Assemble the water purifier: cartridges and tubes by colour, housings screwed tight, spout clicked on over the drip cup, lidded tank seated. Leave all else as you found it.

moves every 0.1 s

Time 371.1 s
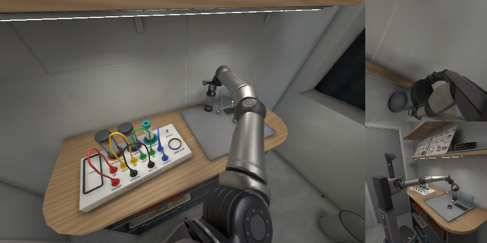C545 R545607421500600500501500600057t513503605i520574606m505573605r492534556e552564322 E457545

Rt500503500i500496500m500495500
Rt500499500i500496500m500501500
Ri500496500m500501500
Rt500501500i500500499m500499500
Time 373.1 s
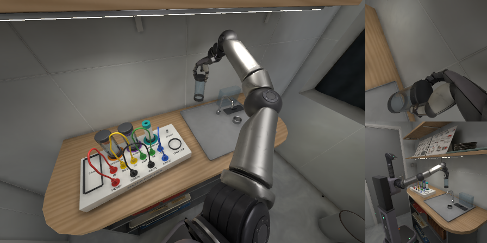C545 R521570400500600501425500567050t513507605i520569605m505570605r492535547e554553318 E457545

R451472456500459500500
R449478455500459500500
R446484454500459500500
R445490452499458500500
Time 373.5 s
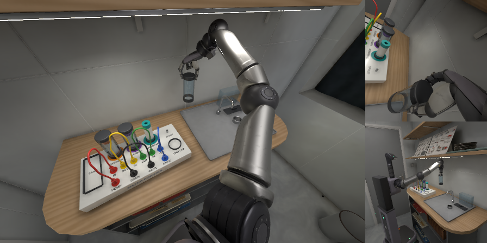C545 R504564386500600501404500527050t513507605i520569605m505570605r492536547e551550318 E457545

R444494451499458500500
R443497450499459500500
R442499449500459500500
R442499449500459500500
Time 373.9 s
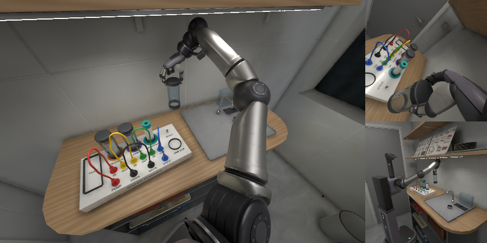C545 R486563371500600501402500481050t513507605i520569605m505570605r492536547e545548320 E457545

R442499449500459500500t501535492e467496507
R443499449499459500500
R445500451499460500500
R448500454499463500500
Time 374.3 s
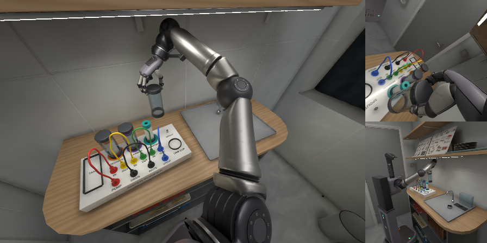C545 R468563355501600500420501440050t513507605i520569605m505570605r492536547e534546322 E457545

R457501462500469500500
R469503472500478501500
R481504482500486501500
hold
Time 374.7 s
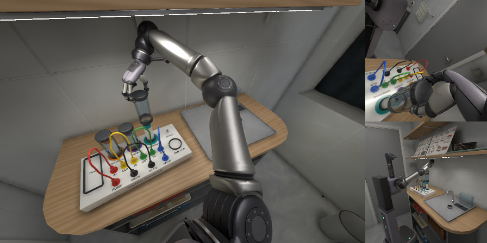C545 R459564346500600500438500422050t512507605i520569605m505570605r492536547e524545322 E457545

R496501495500497500500
hold
hold
hold
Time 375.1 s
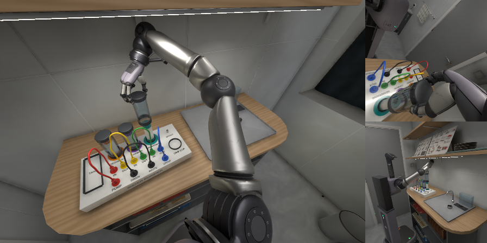C545 R458564346500600500439500421050t512507605i520569605m505570605r492536547e523545322 E457545

hold
hold
hold
R501499499
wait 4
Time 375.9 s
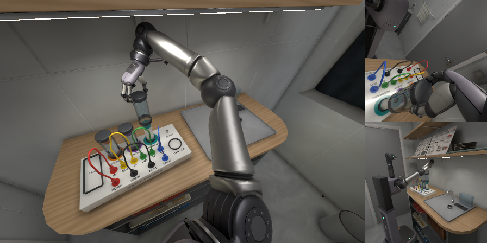C545 R458564346500600500439500421050t512507605i520569605m505570605r492536547e523545322 E457545

R500509497499500499500
R501520496
R501535496
R501544497
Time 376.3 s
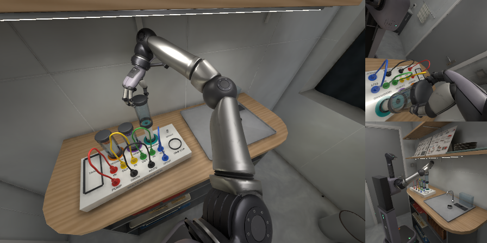C545 R458570346501600499439500421050t512507605i520569605m505570605r492536547e525547323 E457545

R500549498
R500548498
R500541498e509518507
R500532498
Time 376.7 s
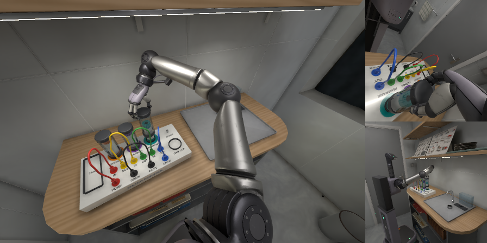C545 R458585345501600499439500421050t512507605i520569605m505570605r492536547e530552325 E457545

R500522498500500500500
R500516499
R500512499
R499509499
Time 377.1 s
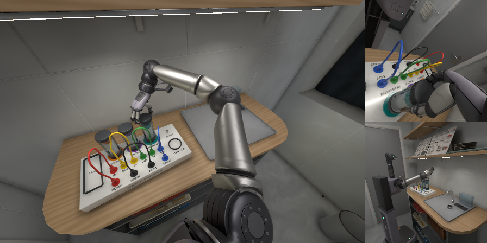C545 R458592345501600499439500421050t512507605i520569605m505570605r492536547e531555326 E457545

R499506498
R500503498
R500501498
hold
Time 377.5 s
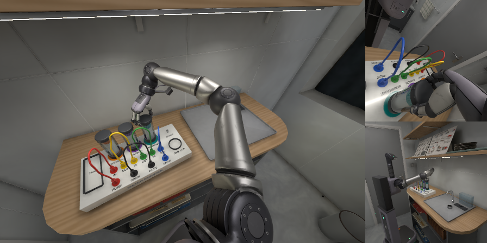C545 R458594345501600499439500421050t512507605i519569605m504570605r492536547e531556326 E457545

hold
R500500499501523500500t503540489i499478496m501478494
R500500499501546500500t503542488
R500500499501565501500
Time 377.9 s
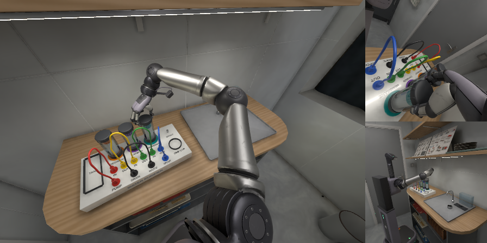C545 R458594346502600500420501440050t510507605i521569605m507570605r492536547e536555325 E457545

R500501499501571501500t504542487i497478495m499477493e552499486
R500501499500571501500t506542487
R499501499500570501500
R499501499500569501500
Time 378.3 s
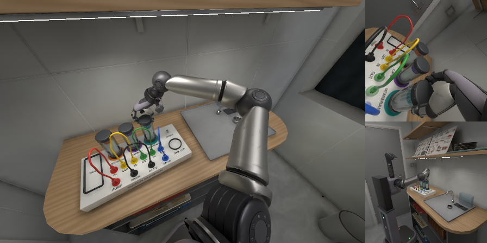C545 R458594346501600500401501514050t510508604i521569605m507571605r492536547e550554321 E457545

R499501499500568500500t508541487m498476493
R500501500500569500500
R501502500500571500500
R501502500500574500500
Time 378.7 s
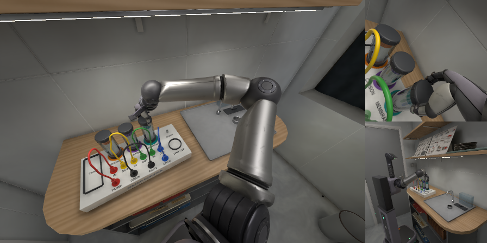C545 R457594346500600499438501578050t512508604i520569605m506570605r492536547e548544317 E457545

R501502500500575499500t506539490i498478496m499477494
R502502500500576499500t502520498i499489499m500489498e437464487
R502502500501575499500t499500500i500500501m501500500
R501501499501560499500t498499500i500502500m500502500
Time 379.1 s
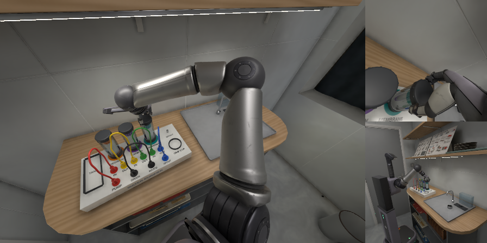C545 R458594347499600499514501599053t513505605i520571606m506571605r492536547e531532313 E457545

R501501498t498498499i500503500m500503500
R501500498501515499500t500498499i500504499m500504500
R501499498500502500500t501492499i500508500m500508500r500499502
R500499498500485500500r500499504e514504504
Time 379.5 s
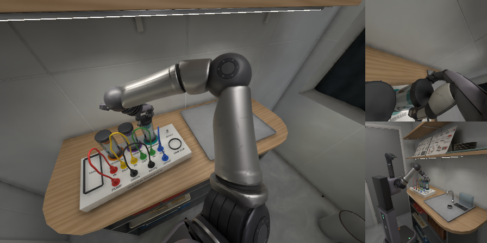C545 R458594346500600500534500594065t512500604i520577605m506577605r492535548e522529311 E457545

R499499498500464500500t500497500i499503500m499502500r500499504
R499499498500445500500t500501501r500499505
R500499498500435500500r500499505e559526511
R500499498501432501500t500502501
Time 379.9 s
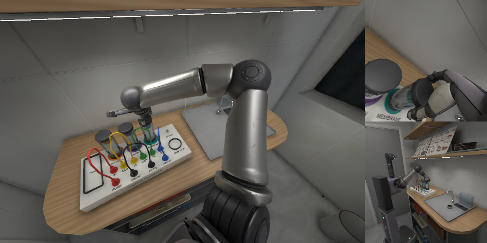C545 R458594346501600499479501598067t512499604i520578605m505578605r492534554e535533313 E457545

R499499498501431501500
R498498498501431501500r500500501
R499498499501431501500e531541511
R499498500501431501500
